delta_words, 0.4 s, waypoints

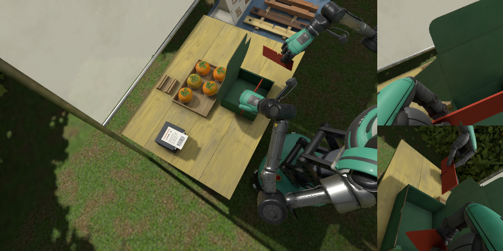R 363 778 570, -19 98 7, -78 -11 -61, 0, tips 15 39 124, 23 52 125, 7 51 125, -10 43 56, -22 42 51. L 178 766 374, 11 94 32, 85 8 -52, 0, tips 16 -38 124, 24 -51 125, 7 -51 125, -10 -43 56, -22 -42 51. Base. Camera 1809, -9 94 33, 100 10 0

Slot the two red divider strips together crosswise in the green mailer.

R left 79 down 68 near 99 tipaway 12 ccw 23 tipleft 11t500515494i498493498m499493496r500500500l500500500 L left 74 down 27 near 70 tipnear 1 ccw 3 tipleft 1t502482493i497509496m499508496r500500500l501501501 B500500500
